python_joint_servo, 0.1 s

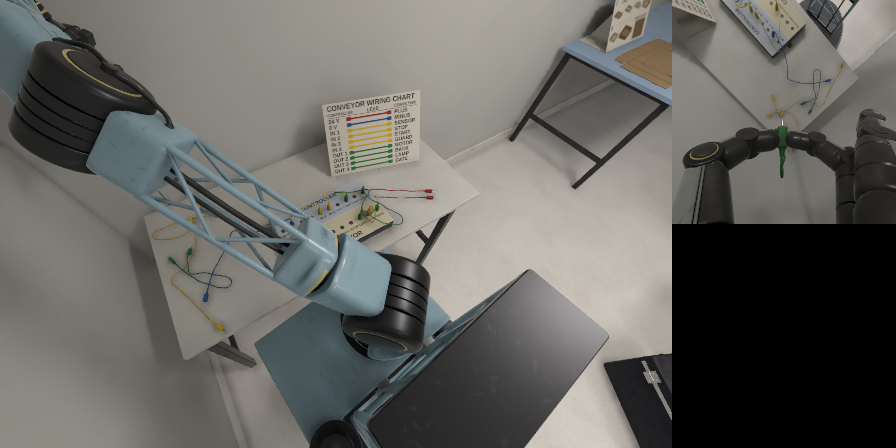R joints -37 54 -52 47 -149 -105 53, 814 225 536, -21 -14 -97, -61 79 2, 6, tips 0 -18 157, 30 105 172, 0 12 160, -30 98 175. Torso joints 633. Base. Head -37 58. Camera -4 162 970, 43 -32 -85, -60 -80 0
arm.servo_j([-0.639, 0.934, -0.904, 0.814, -2.592, -1.836, 0.917])
arm.gripper.move(0.006)
arm.move_thumb(0.000, -0.018, 0.157)
arm.move_index(0.030, 0.105, 0.172)
arm.move_middle(0.000, 0.012, 0.160)
arm.move_ring(-0.030, 0.098, 0.175)
torso.move(0.633)
base.move(0.000, 0.000, 0.000)
head.move(-0.646, 1.009)

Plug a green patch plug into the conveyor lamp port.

arm.servo_j([-0.623, 0.925, -0.906, 0.770, -2.587, -1.869, 0.920])
arm.gripper.move(0.000)
arm.move_thumb(0.000, -0.005, 0.149)
arm.move_index(0.030, 0.108, 0.171)
arm.move_middle(0.000, -0.009, 0.146)
arm.move_ring(-0.030, 0.097, 0.175)
